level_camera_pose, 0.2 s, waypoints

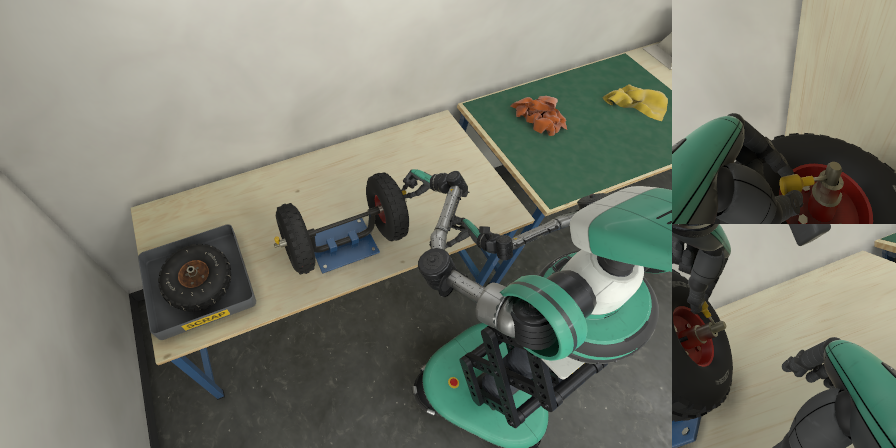R 360 1324 816, -82 57 7, 10 2 100, 94, tips 15 -9 124, 21 99 126, 4 102 125, -13 103 122, -27 99 105. L 220 1250 948, -69 71 -14, 20 0 -98, 5, tips 15 -32 124, 16 -59 126, 6 -45 63, -10 -43 55, -22 -42 50. Base. Camera 1462, -2 84 55, 100 2 0
R590831454418557507510502600094t500500500i500500500m500500500r500500500l500500500 L555812487431571486520500402005t500500500i500500500m500500500r500500500l500500500 B500500500

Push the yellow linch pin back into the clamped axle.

Rt500500501i500503499m500501499l499503498 L555814487431571486520500402000t502488496i502512496l501500500
